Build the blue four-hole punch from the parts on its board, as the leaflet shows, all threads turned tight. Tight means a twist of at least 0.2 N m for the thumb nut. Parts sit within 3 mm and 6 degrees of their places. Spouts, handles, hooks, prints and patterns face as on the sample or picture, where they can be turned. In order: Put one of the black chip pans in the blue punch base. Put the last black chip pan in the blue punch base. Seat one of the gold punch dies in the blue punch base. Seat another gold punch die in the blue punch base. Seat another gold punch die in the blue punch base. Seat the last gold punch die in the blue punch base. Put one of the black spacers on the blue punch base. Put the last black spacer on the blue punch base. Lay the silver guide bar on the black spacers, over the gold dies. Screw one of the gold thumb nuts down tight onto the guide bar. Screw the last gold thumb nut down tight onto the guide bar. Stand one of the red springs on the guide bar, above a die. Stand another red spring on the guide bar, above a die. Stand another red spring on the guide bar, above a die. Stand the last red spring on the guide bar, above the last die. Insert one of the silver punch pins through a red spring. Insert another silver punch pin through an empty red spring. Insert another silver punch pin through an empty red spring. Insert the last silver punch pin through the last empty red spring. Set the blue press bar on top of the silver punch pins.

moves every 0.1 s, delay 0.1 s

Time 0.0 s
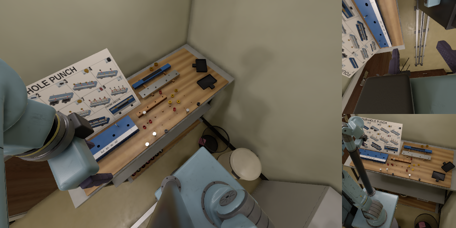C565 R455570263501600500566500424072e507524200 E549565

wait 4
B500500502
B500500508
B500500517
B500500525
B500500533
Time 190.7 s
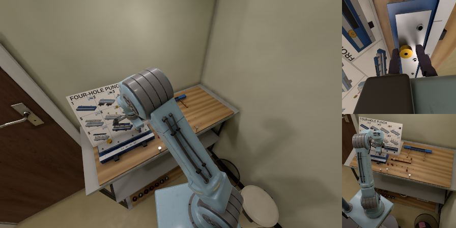C545 R449641364500600500569500428033e486542311 E488545

R496500494499445500500
R498501493499445500500
R500501492500445500500
R502500492500444500500
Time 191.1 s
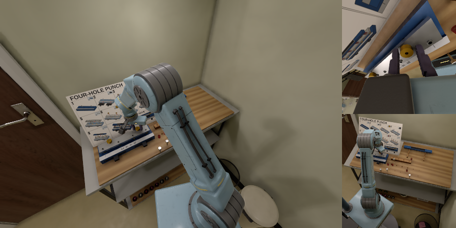C545 R447641361500600500600500504033e491541315 E488545

R502499494500445501500
R504499494500445501500
R506500495500444500500
R506500496500445500500
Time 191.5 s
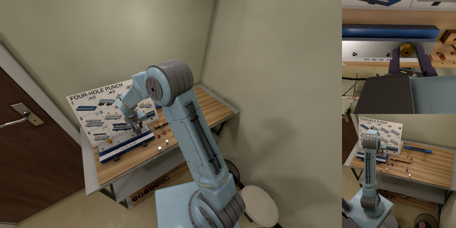C545 R449641358500600500563500577033e498539319 E488545

R506501497500445500500
R507500499500445501500
R508500501500444501500
R508500503500444500500
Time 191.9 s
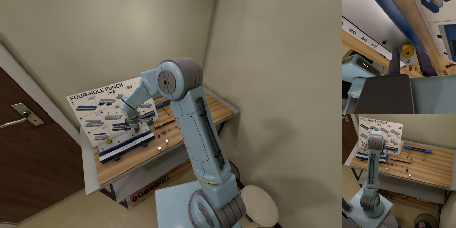C545 R452641357500600500484500599033e505539323 E488545

R506500503500445500500
R505500505500446501500
R505500506500447501500
R503500507500447500500
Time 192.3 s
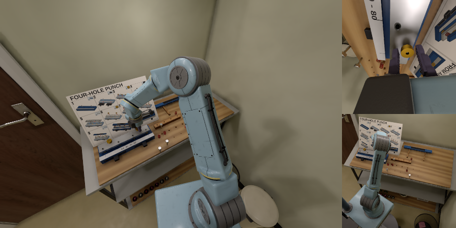C545 R455641359500600500411500546033e513542331 E488545

R501500507500448500500
R500500507500447501500
R499500506500448501500
R498500504500463500500
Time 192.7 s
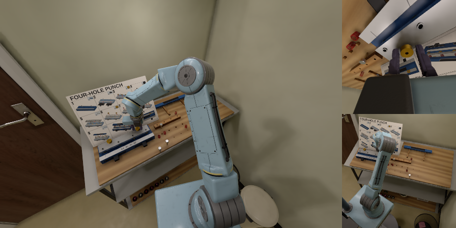C545 R455641362500600500403500477033e517545336 E488545

R497500501500485500467
R497500499500497500500
hold
hold
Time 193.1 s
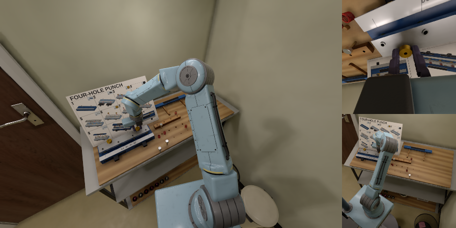C545 R454641362500600500411500455025e518547338 E488545

hold
hold
R499500500500501500500
R500500498500516500500
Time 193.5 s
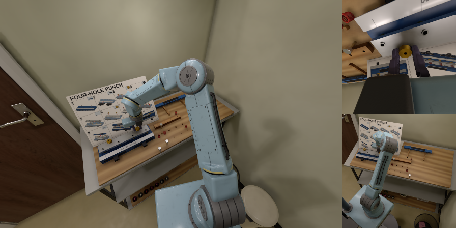C545 R454641362500600500410500455025e518547338 E488545

R500501496500538500500
R500501494500550500500
R499501494500553500500
R498501495499553499500
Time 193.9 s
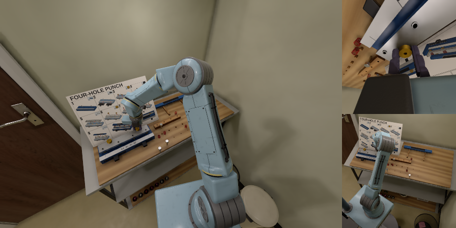C545 R454641361500600500402500521025e514543333 E488545

R497501495499553499500
R497501496500554499500
R496501496500555499500
R496501497499556499500
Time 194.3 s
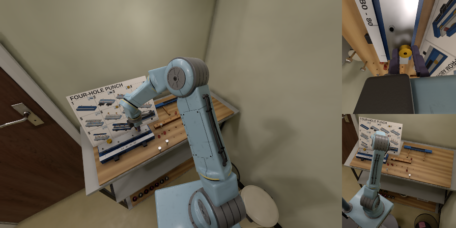C545 R453641359500600500448499586025e508540327 E488545

R495501498499556499500
R495501499499556499500
R496501500499556499500
R496501501499555499500
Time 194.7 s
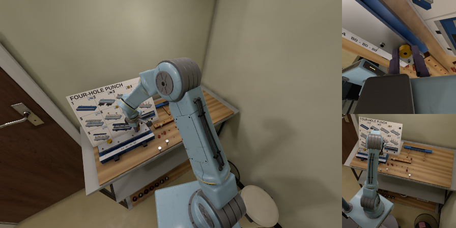C545 R450641359499600501529499596025e502539321 E488545

R497501502499556499500e487501493
R498501503499556499500
R498501503499556499500
R500501504499556500500
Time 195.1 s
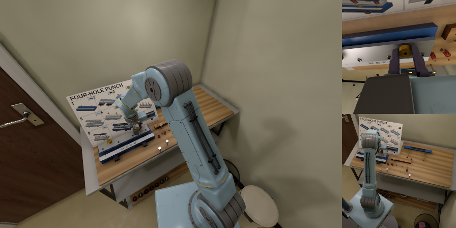C545 R448641360500600501586500550025e497540319 E488545

R501501504499555500500
R502501504499556499500
R503501504499557500500
R504501503499556500500
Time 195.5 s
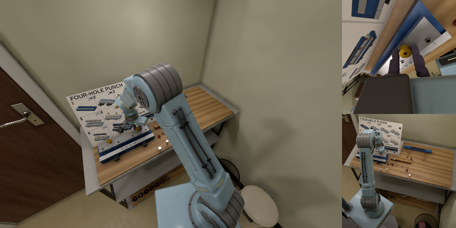C545 R449641363500600501591500459025e490541313 E488545

R504501502499555500500
R505501502499555500500
R506501501500555500500
R506501500500556499500
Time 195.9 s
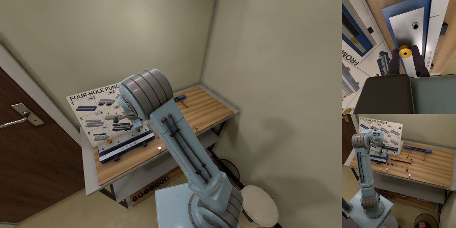C545 R450641364500600500530500405025e484542308 E488545

R506501499500556499500
R505501498500545500500
R502501498500523500500
hold
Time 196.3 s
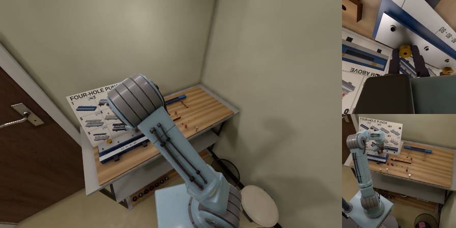C545 R452641364500600500469500405025e480543305 E488545

hold
R500501501500499500510
R500500503500496500508
R498500503500476500500
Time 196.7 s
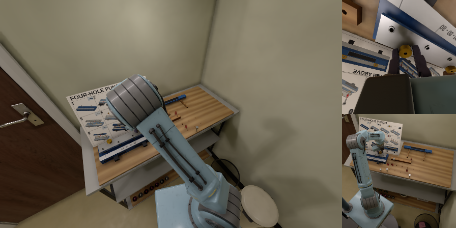C545 R452641365500600500468500405031e479543304 E488545

R495500501499455500500
R493500500499446500500
R492501498500445500500
R493500496500444500500
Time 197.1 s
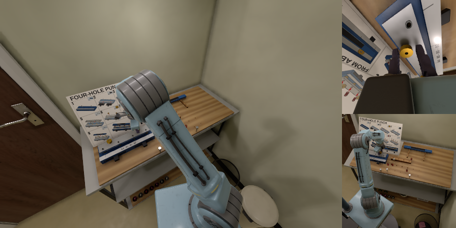C545 R450641365500600500533500406033e483543309 E488545

R495500495500444500500
R496500495500445501500
R497500493499445501500
R498500493499445500500
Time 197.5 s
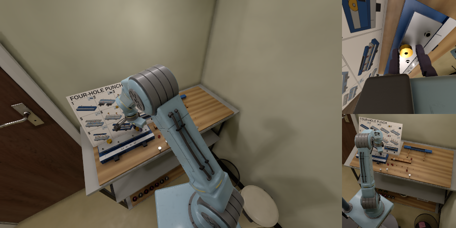C545 R448641363500600500593500463033e489541313 E488545

R499500493500445500500
R501500493500445500500
R503500493500445500500
R504500494500445501500
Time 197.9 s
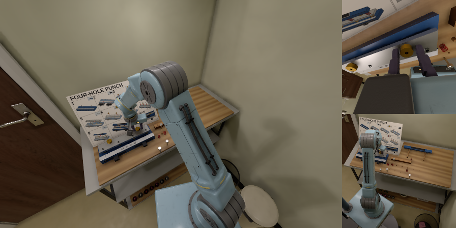C545 R448641360500600500590500544033e494540317 E488545

R505500495500444501500
R506500496500444500500
R507500497500445500500
R508500499500445501500
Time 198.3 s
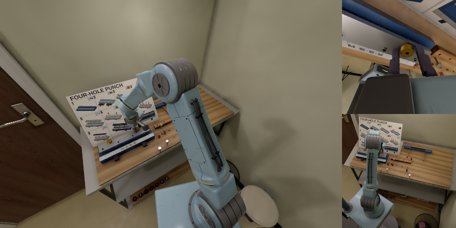C545 R450641357500600500526500597033e501540322 E488545

R508500501500444501500
R507500502500445500500
R506500503500445500500
R505500505500446501500
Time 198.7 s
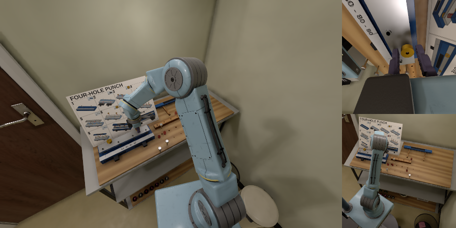C545 R453641358500600500445500583033e508540327 E488545

R504500506500447501500
R503500507500447501500
R501500507500448500500
R500501507500447500500
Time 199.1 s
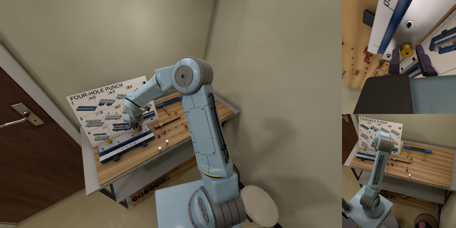C545 R455641361500600500402500517033e515543333 E488545

R499501506500448501500
R498500504500463501500
R497500501500485500467
hold
